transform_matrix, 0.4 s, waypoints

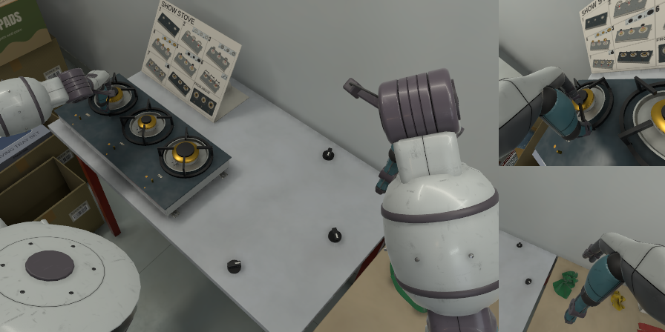R 718 -171 582, 0 0 -100, 100 0 0, 119, tips 21 -14 152, 30 130 154, 6 130 155. L 535 808 121, 11 13 -99, -60 -78 -17, 28, tips 21 -24 153, 22 -90 155, 9 -55 79. Base. Camera 188 -366 1183, 40 48 -78, 77 -63 1
right matrix: 0.000 1.000 0.001 0.718 1.000 0.000 0.004 -0.171 0.004 0.001 -1.000 0.582; gripper: 0.119; thumb: 0.021 -0.014 0.152; index: 0.030 0.130 0.154; middle: 0.006 0.130 0.155
left matrix: 0.791 -0.602 0.105 0.535 -0.611 -0.780 0.131 0.808 0.003 -0.168 -0.986 0.121; gripper: 0.028; thumb: 0.021 -0.024 0.153; index: 0.022 -0.090 0.155; middle: 0.009 -0.055 0.079
base: 0.000 0.000 0.000

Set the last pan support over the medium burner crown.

right matrix: 0.000 1.000 0.001 0.717 1.000 0.000 0.004 -0.171 0.004 0.001 -1.000 0.582
left matrix: 0.791 -0.602 0.106 0.536 -0.611 -0.781 0.131 0.808 0.004 -0.168 -0.986 0.133; gripper: 0.029; index: 0.022 -0.091 0.155; middle: 0.009 -0.054 0.079
